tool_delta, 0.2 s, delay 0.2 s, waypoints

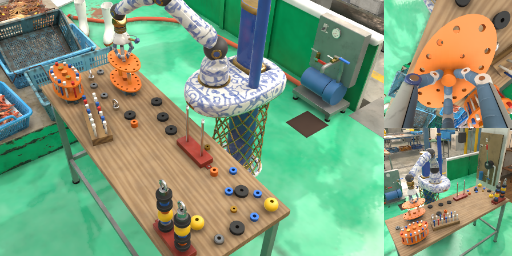R -342 1129 1803, 0 100 -1, -80 0 -59, 23, tips 0 -18 146, 18 11 146, -17 10 146. Base. Camera 1326, 1 67 74, 100 -1 0

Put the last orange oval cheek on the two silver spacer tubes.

R491496521500500501485t500520489i475485484m525486484 B501500500
